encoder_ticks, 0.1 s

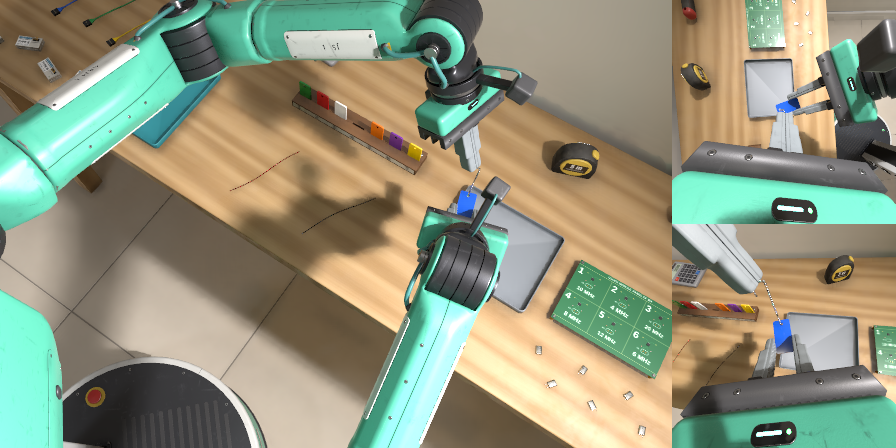R joints 61 -9 -48 67 -135 69 -7, 711 230 166, 35 61 -71, 87 -49 0, 24. L joints 76 44 -55 82 -94 90 -25, 717 275 250, 22 -37 -90, -85 -52 0, 0. Torso joints 602. Camera 457 -87 975, 7 39 -92, 98 -20 0
2740,1940,1504,2806,518,2834,1969,24,2911,2546,1426,2980,984,3069,1769,0,602

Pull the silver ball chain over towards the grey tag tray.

2740,1940,1504,2806,517,2834,1969,0,2904,2548,1425,2982,982,3063,1766,1,602
